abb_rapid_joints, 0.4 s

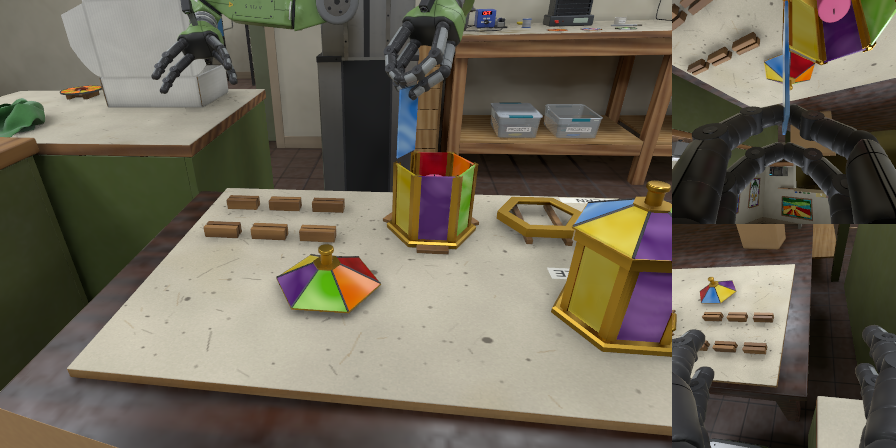R joints 84 -47 27 117 103 -122 52, 309 -316 241, 85 17 -50, 15 -99 -9, 126, tips 18 -74 147, 18 74 147, -18 74 147, -18 -74 147. L joints 1 -30 32 113 48 -90 -92, 484 113 256, 62 -35 -71, 49 87 0, 0, tips 18 7 145, 18 -6 144, -18 -4 143, -18 5 143. Torso joints 842. Base. Camera 1193 120 395, -87 -15 -48, -15 99 -4
T_ROB_R: MoveAbsJ [84.5,-46.9,27.2,117.2,102.9,-122.5,51.9], vmax, fine, tool0;
T_ROB_R: g_MoveTo 126.1;
T_ROB_R: Set_thumb [18.4,-73.8,146.7];
T_ROB_R: Set_index [18.4,73.7,146.7];
T_ROB_R: Set_middle [-18.4,73.6,146.7];
T_ROB_R: Set_ring [-18.4,-73.6,146.7];
T_ROB_L: MoveAbsJ [0.7,-30.3,32.2,113.3,48.2,-89.8,-91.8], vmax, fine, tool0;
T_ROB_L: g_MoveTo 0.0;
T_ROB_L: Set_thumb [18.4,7.0,144.6];
T_ROB_L: Set_index [18.4,-5.6,143.6];
T_ROB_L: Set_middle [-18.4,-4.5,143.3];
T_ROB_L: Set_ring [-18.4,5.2,143.3];
Set_torso [842.4];
Set_base [0.0,0.0,0.0];

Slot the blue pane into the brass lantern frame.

T_ROB_L: MoveAbsJ [0.6,-30.0,30.3,112.0,47.0,-86.3,-94.1], vmax, fine, tool0;
T_ROB_L: Set_thumb [18.4,-12.9,133.0];
T_ROB_L: Set_index [18.4,21.6,126.1];
T_ROB_L: Set_middle [-18.4,22.7,125.8];
T_ROB_L: Set_ring [-18.4,-21.9,125.9];
Set_base [-0.1,-0.2,0.0];
